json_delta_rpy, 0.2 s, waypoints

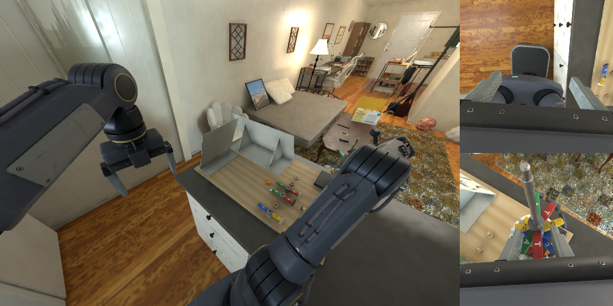R 137 -842 221, 47 -43 -77, -68 -73 0, 44. L 374 -52 407, 0 0 -100, 0 -100 0, 110. Base. Camera 40 -55 701, 62 -47 -62, -60 -80 0

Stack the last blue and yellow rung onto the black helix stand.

{"right": {"position": {"x": -27.0, "y": 33.6, "z": 18.9}, "rotation": {"roll": 0.0, "pitch": 0.1, "yaw": 6.2}}, "left": {"position": {"x": 0.0, "y": -0.1, "z": 0.0}}}
